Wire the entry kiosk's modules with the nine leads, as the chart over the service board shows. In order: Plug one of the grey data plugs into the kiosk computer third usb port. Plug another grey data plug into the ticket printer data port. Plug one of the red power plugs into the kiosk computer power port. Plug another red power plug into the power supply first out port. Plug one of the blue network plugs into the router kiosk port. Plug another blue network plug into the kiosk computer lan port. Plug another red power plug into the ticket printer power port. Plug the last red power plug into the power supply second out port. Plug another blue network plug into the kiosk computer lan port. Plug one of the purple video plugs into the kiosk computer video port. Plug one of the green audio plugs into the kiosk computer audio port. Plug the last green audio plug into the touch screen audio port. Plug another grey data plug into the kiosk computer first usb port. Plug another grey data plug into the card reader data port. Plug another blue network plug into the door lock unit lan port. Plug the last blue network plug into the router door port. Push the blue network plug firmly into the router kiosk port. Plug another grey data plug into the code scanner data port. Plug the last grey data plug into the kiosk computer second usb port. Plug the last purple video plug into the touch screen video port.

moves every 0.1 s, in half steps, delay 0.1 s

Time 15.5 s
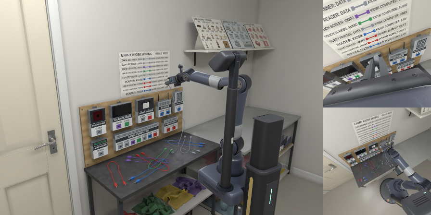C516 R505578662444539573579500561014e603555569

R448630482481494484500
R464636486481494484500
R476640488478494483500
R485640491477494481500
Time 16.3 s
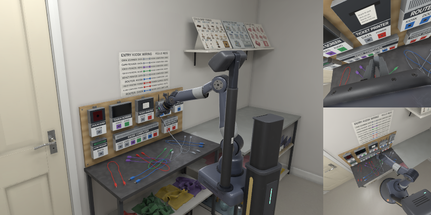C516 R491638657454573551574500567014e579559585

R478634509484496487500
R467630524490496491500
R459622538495498493500
R449606551
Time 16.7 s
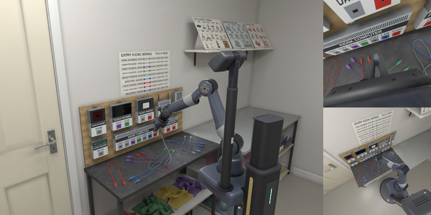C516 R485667661460582542572501569014e562570598

R445586557
R452554552
R463524541
R481502523
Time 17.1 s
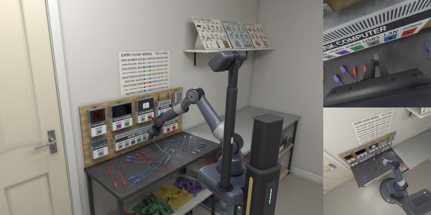C516 R474684672461582541572500569014e550583608

hold
R500494500
hold
hold
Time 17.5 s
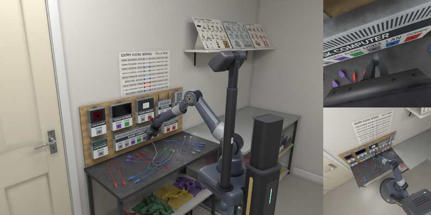C516 R472684674460582541572500569014e549584609

hold
hold
hold
hold
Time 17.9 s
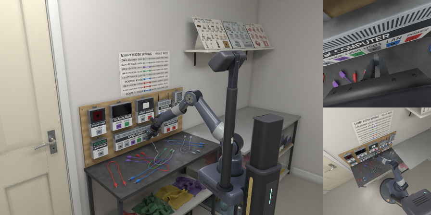C516 R472684674460582541572500569014e549584609

R504496498
hold
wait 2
R501498502
R498500505
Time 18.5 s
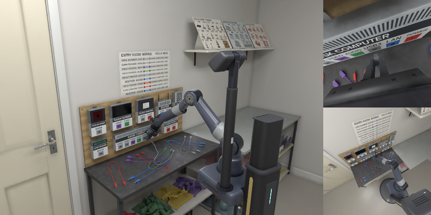C516 R472683674460582541572500569014e549584609

R497500508
R497500508
R497500508
R494500507
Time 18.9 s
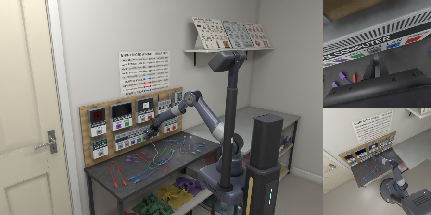C516 R471684675460582541572500569014e549586610

R494498507
R494498507
R495496509
R493498509
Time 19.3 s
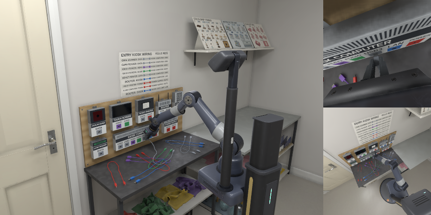C516 R469684677460582541572500569014e548587611

R491498510500500500500
R490498513
R488498513
R487498516
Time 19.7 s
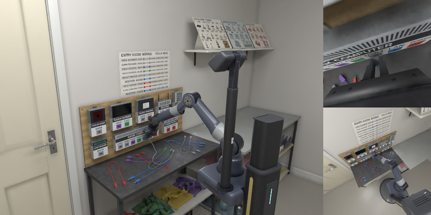C516 R468684678461583541572500569014e547589612

R489498515
R486498519
R482498520
R501500502501500502500
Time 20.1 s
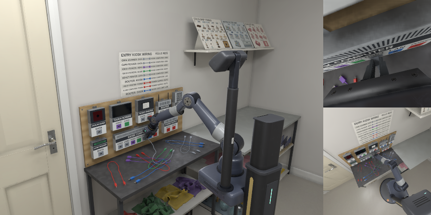C516 R468684678462584540572500569014e546589612

R501500502503500503500
hold
R500500504501500502500
hold
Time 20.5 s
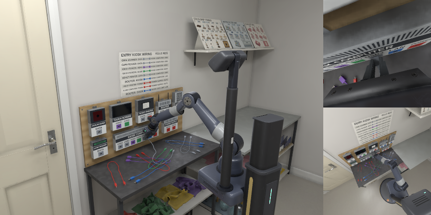C516 R468684678462583540572500569014e547588612

hold
R501498502503500503500
R504498498
hold
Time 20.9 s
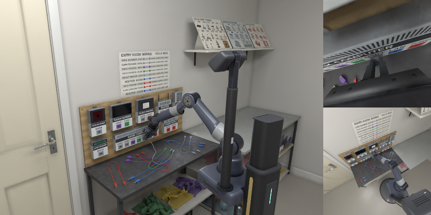C516 R468684678460582541572500569014e547588611

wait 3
R506498498
hold
R507498497
hold
hold
R502498499500500500500
hold
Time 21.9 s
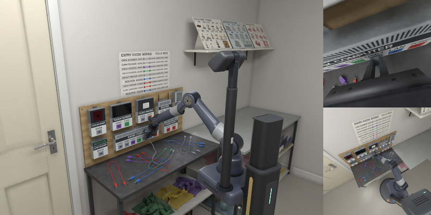C516 R468684678460582541572500569014e547588611

hold
hold
R504498498500500500511
hold
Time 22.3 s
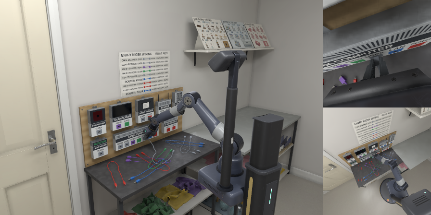C516 R468684678460582541572500569019e547588611

hold
hold
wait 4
R501498502
R501498502499500498500
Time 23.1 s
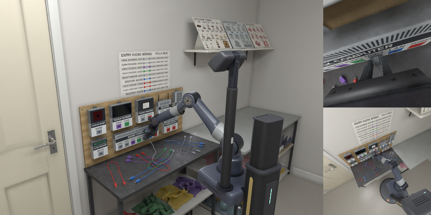C516 R468684678460582541572500569025e547588611

hold
hold
R518492482501502502506
R539484463
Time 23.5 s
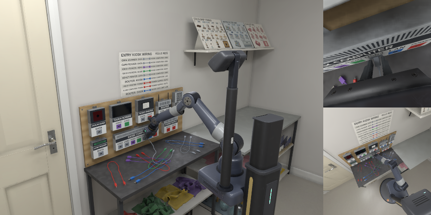C516 R469684677461582541573500569031e548587611

R560478441501504502500
R577480423500506500500
R586488413500510500500
R590496414498516501500
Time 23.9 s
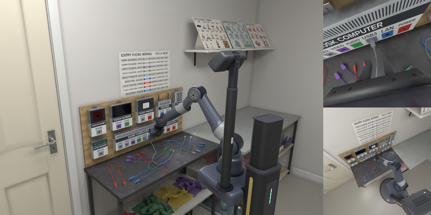C516 R484680662462581544576500565031e557574601

R592500413497520499500
R595500420499526498500
R598502443499536498500
R598504471500548500500
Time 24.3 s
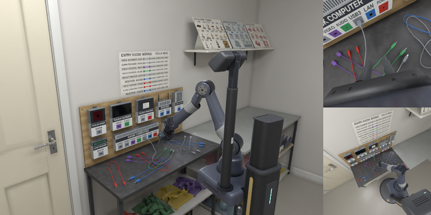C516 R504680645471582550587501550031e566565590

R589506507500556500500
R570506534499558498500
R561510549497558499500
R552518552498558501500
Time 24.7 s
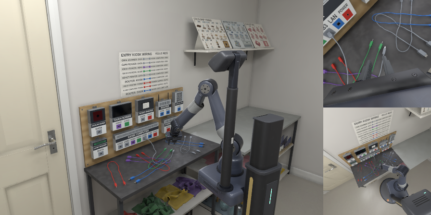C516 R520682650494582557600501510031e567565591

R534540553500556500500
R514560550499552498500
R498560538499538498500
R493546525502522499500
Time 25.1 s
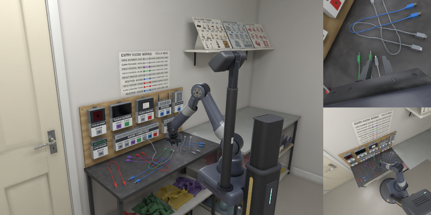C516 R524693660515583554596500473031e556575601

R496524510502510499500
R499508503
hold
hold
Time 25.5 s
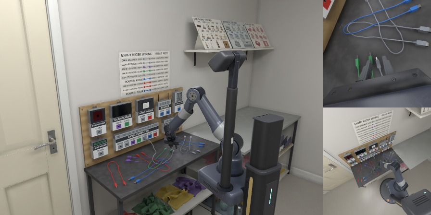C516 R523696662518582554595500469031e553578603

hold
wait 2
R504506498508498499497
R505514496518496497500
R503518492520494496500
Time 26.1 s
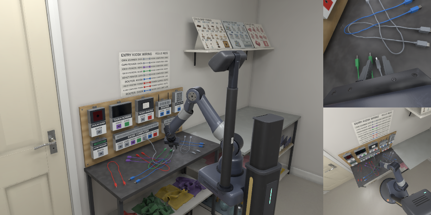C516 R524698661518578560595501470028e550579602

R503516492519494494500
R502510495
hold
hold
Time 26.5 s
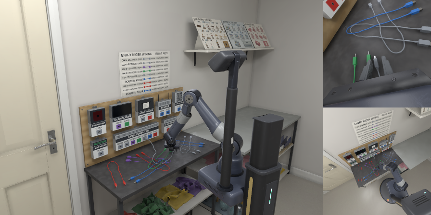C516 R524700660519572566596500473028e547582601

hold
R503500501
R503506501502500499500
R504510500
R504510498
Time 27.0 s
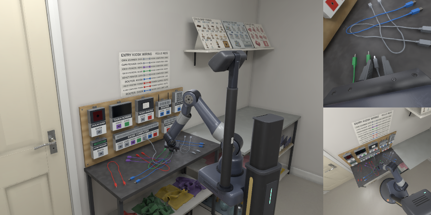C516 R524701660519572567596500473028e546583602

R503510501
R503510501
R503510501
hold
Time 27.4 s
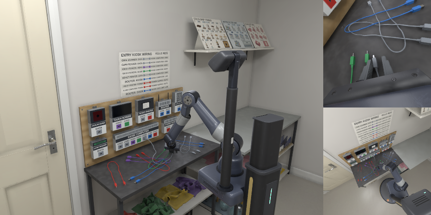C516 R524704661519572567596500473028e544585603

hold
hold
R502500499500500500471
hold
hold
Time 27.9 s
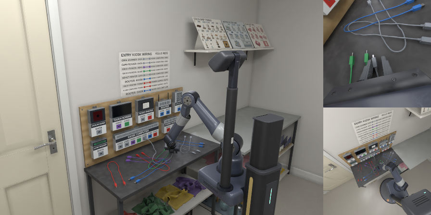C516 R524704661519572567596500473018e544585603

hold
hold
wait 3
R503476497
R507452491
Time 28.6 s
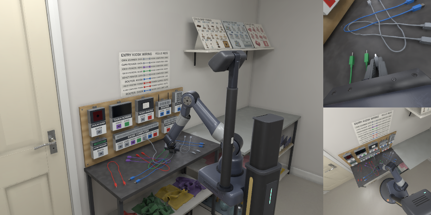C516 R524704660519572567596500473010e545584602

R521424476
R535408464499500498500
R536404455497492486500
R525412455494484474500
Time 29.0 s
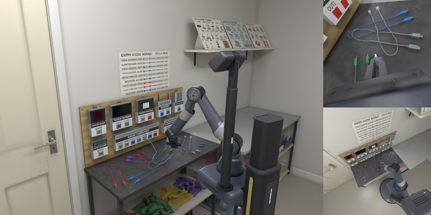C516 R529687655519572567597499474010e558571593

R508434462494478464500
R491456473496474458500
R483466479497472456500
R484468481499472455500
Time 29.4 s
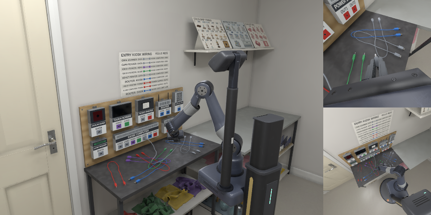C516 R529674647526568568596472492010e561567586

R482468482502472456500
R482468482504472457500
R482466482507472458500
R482466482507472458500
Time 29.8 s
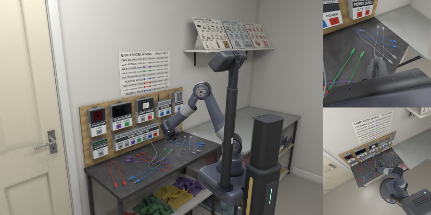C516 R525667643532558575581442510010e557568582

R480464482509470459500
R479464485514470460500
R479466485516472459500
R478466483516472461500
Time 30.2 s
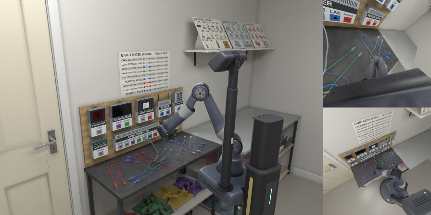C516 R520659640530541586555419520010e554570578

R478464483519472462500
R478462483522472463500
R474464483522472465500
R469464487524470464500
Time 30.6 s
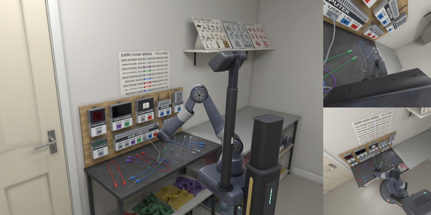C516 R514652636519521596526405516010e552571574

R452464509526472468500
R432468534524476473500
R417480562515484483500
R414490580506492493500
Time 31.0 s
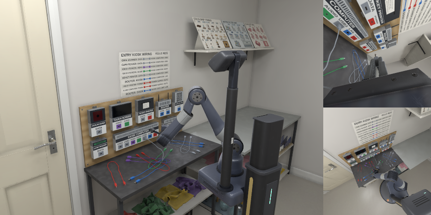C516 R501645640503502600501400502010e546575576

R413496589
R414498591
R418498590501498502500
R423498586
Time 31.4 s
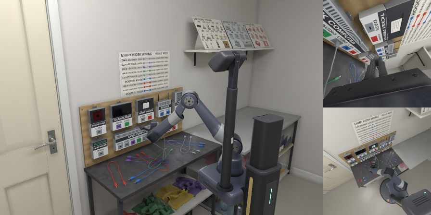C516 R482644659502500600499400500010e538585586

R441498567
R461498546
R479498524
hold
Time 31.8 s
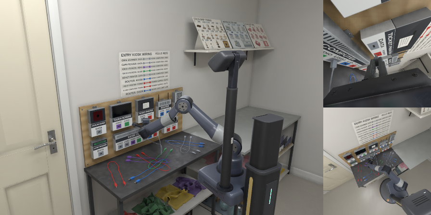C516 R471644672501500600500400500010e533592592

hold
hold
hold
hold
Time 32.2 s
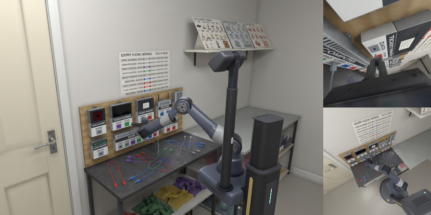C516 R470644672501500600500400500010e533592592

hold
hold
hold
hold
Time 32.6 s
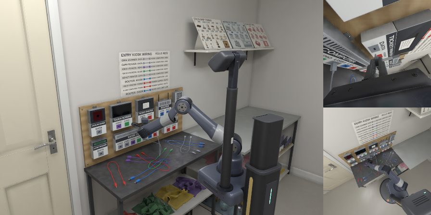C516 R470644672501500600500400500010e533592592

R501498502
R497498503
R494498507
R494498507
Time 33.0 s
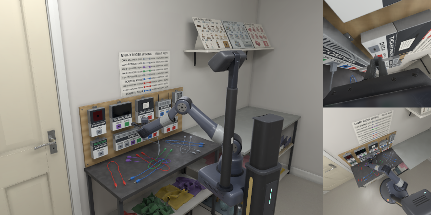C516 R470644673501500600500400500010e533593592

R494496507
R494496507
R494498507
R494498507
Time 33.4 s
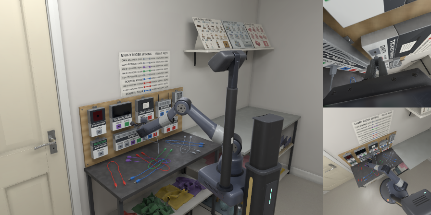C516 R468644674501500600500400500010e532594593

R494498507
R495498509
R495498509
R491498510
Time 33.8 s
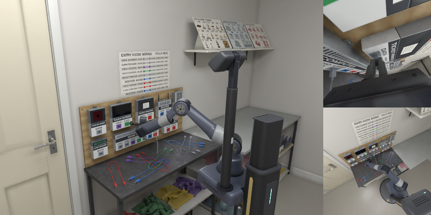C516 R466644676502500600500400500010e531596594

R489498511
R489498511
R486498514
R486498514
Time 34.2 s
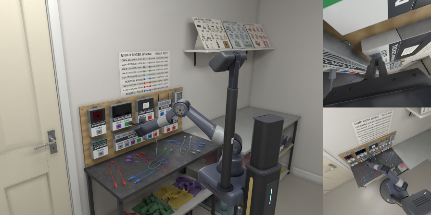C516 R465644677502500600500400500010e530598595

R484498515
R483498518
hold
R499502503500498500500
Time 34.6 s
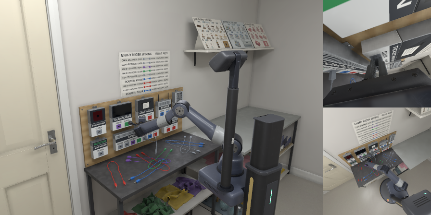C516 R465644677504500600500400500010e530599595

R499500503500496500500
hold
hold
hold
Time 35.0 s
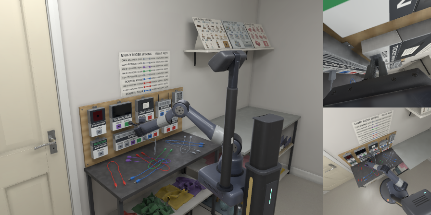C516 R465644677504500600500400500010e530598595

hold
hold
R492498507500494500500
R489498511
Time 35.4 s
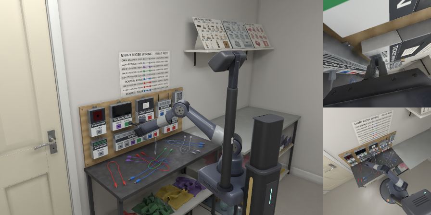C516 R465644677503500600500400500010e530598595

hold
hold
R497498503
R502498499
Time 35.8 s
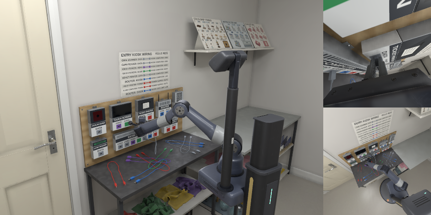C516 R465644677503500600500400500010e530598594

R503498497
hold
hold
hold
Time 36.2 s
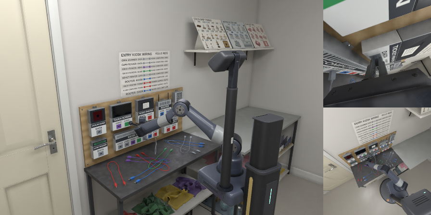C516 R465644677502500600500400500010e531597594

hold
hold
hold
R503498497500500500511
hold
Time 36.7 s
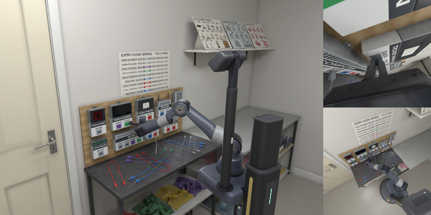C516 R465644677502500600500400500011e531597594

hold
hold
hold
hold
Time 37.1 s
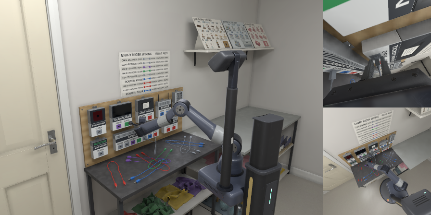C516 R465644677502500600500400500021e531597594

R512498482
R523500460501498502500
R541498436
R557498418500500500500
R570498411
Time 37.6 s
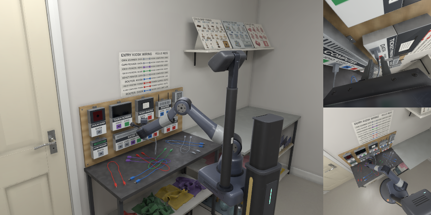C516 R471644667500500600500400500021e535589588

R580498411
R586498413
R585498416
R583500417
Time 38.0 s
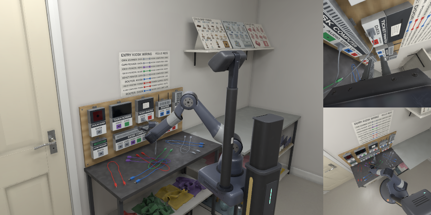C516 R488644647500500600500400500021e543578578

R579500423
R562500440
R542500461
R522500480
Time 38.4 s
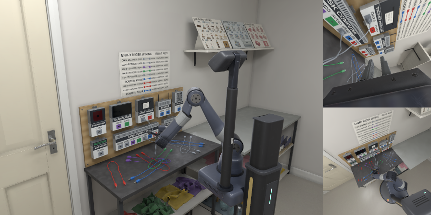C516 R502644632500500600500400500021e548573571

hold
hold
hold
R503498501
